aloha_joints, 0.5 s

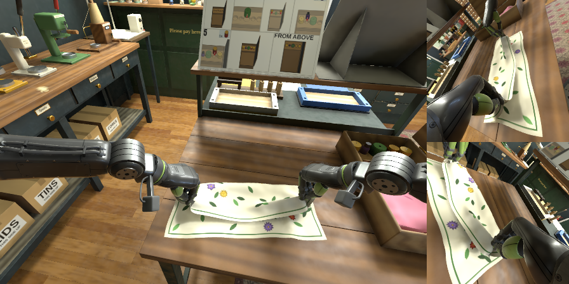R joints 104 75 -119 120 74 -37 18, 435 -245 66, 1 0 -100, 83 56 1, 0, tips 14 46 123, 22 50 125, 2 49 126, -13 47 122, -27 49 109. L joints 101 44 -114 118 79 -36 14, 419 89 66, 2 0 -100, -44 90 -1, 0, tips 13 -54 120, 21 -47 124, 1 -56 128, -13 -47 122, -28 -49 109. Torso joints 359. Base. Head 0 40. Camera 107 25 540, 76 -1 -64, 0 -100 2
[1.759, 0.775, -1.994, 2.061, 1.371, -0.631, 0.248, 0.00, 0.013, -0.054, 0.120, 0.021, -0.047, 0.124, 0.001, -0.056, 0.128, -0.013, -0.047, 0.122, -0.028, -0.049, 0.109, 1.815, 1.304, -2.082, 2.098, 1.293, -0.653, 0.314, 0.00, 0.014, 0.046, 0.123, 0.022, 0.050, 0.125, 0.002, 0.049, 0.126, -0.013, 0.047, 0.122, -0.027, 0.049, 0.109, 0.359, 0.000, 0.000, 0.000, -0.001, 0.699]

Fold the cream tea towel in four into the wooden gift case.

[1.668, 0.810, -1.998, 2.168, 1.136, -0.642, 0.421, 0.00, 0.019, -0.073, 0.110, 0.020, -0.036, 0.118, 0.005, -0.041, 0.121, -0.013, -0.048, 0.122, -0.028, -0.049, 0.109, 1.740, 1.376, -2.110, 2.191, 1.120, -0.613, 0.409, 0.00, 0.019, 0.071, 0.110, 0.019, 0.034, 0.117, 0.005, 0.038, 0.121, -0.013, 0.047, 0.122, -0.027, 0.049, 0.109, 0.359, 0.000, 0.000, 0.000, -0.001, 0.700]
